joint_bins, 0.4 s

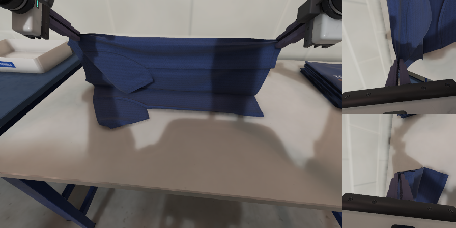R joints 126 47 -109 94 -103 62 -38, 658 -260 230, 77 0 -64, -64 0 -77, 7. L joints -35 128 42 90 94 -46 -55, 658 371 228, 77 0 -63, -63 0 -77, 4. Torso joints 198. Base. Head 6 42. Camera 153 9 374, 74 8 -67, 10 -99 0

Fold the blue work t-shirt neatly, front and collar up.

119 104 129 81 137 115 108 15 102 152 142 80 151 134 101 3 129 128 128 128 128 128
